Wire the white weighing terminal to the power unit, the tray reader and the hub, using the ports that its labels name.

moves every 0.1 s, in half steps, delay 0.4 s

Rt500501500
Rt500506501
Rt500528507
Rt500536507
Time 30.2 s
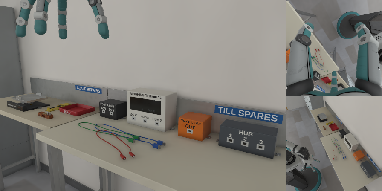C512 R461487366500600500412500547158t500410647i585472647m553573647r447573647l415472647e363403347

Rt500536504
Rt500540496
Rt500541489
Rt500539485
Rt500535479
Rt500530474
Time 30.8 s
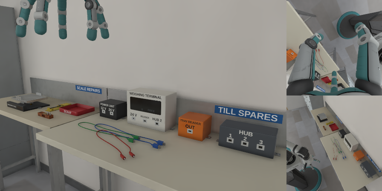C512 R461487366500600500412500547144t500440654i585472647m553573647r447573647l415472647e363403347

Rt500525473
Rt500519477
Rt500515481
Rt500510487l502501500
Rt500506493l507502501
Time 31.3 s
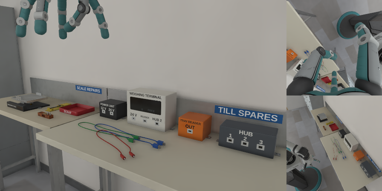C512 R461487366500600500412500547107t500504630i585472647m553573647r447573647l415472647e363403347

Rt500502498l521507506
Rt500501501l521507505
Rl522507504
Rt500500502l522507502
Rl522507500
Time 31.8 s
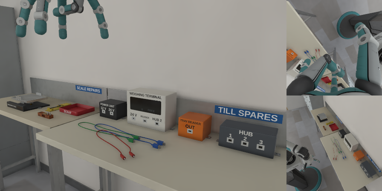C512 R461487366500600500412500547122t500527601i585472647m553573647r447573647l417473647e363403347

Rt500500501l521507498
Rt500500501l521507497
Rl521507495
Rl520507494
Rl519506492
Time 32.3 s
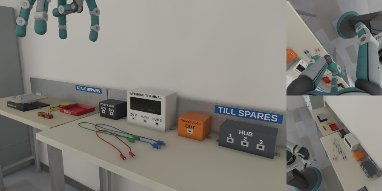C512 R461487366500600500412500547123t500528603i585472647m553573647r447573647l446482653e363403347

Rt500500497l519506491
Rt500500496i498501500m499499500r501499500l518506489
Ri493502501m496494501r504494501l517505488
Ri479507506m487482506r513482506l516505487
Ri479507505m487482505r513482505l515505486
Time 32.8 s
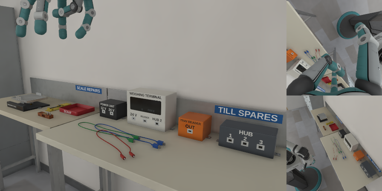C512 R461487366500600500412500547123t500528604i585472647m553573647r447573647l480494646e363403347

Ri478507504m487482504r513482504l513505485
Ri478507502m487482502r513482502l512504485
Ri478507500m487482500r513482500l509503486
Ri479507499m487482499r513482499l507502489
Ri479507497m487482497r513482497
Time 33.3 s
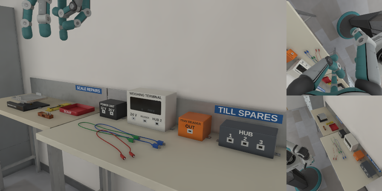C512 R461487366500600500412500547101t500528600i570477651m543559651r457559651l505502628e363403347

Rt500499502i479507495m487482495r513482495
Ri480507493m489485495r511485495
Ri481506492l504501493
Ri481506490
Ri482506490
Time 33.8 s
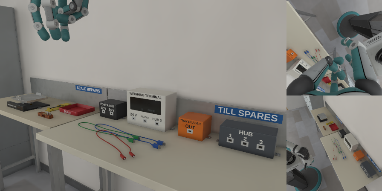C512 R461487366500600500412500547058t500529598i538487652m524533652r476533652l514505616e363403347

Ri483505488 B504502500
Ri484505487 B514508500
Ri485505486 B527515500
Ri487505485 B538521500
R499500512i487504485 B545525500
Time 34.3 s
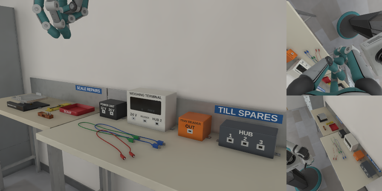C512 R461487366500600500412500547035t500529597i512496641m514519647r486519647l515505615e363403347

Ri487504485 B546526500
Ri487504485 B542523500
B533518500
Ri487504484 B522512500
hold
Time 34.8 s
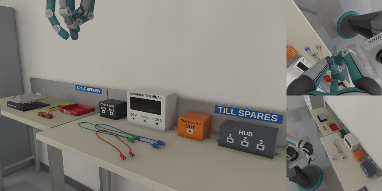C512 R461487379500600500412500547035t500530596i497501631m514519647r486519647l515506614e363403364

hold
hold
hold
hold
hold
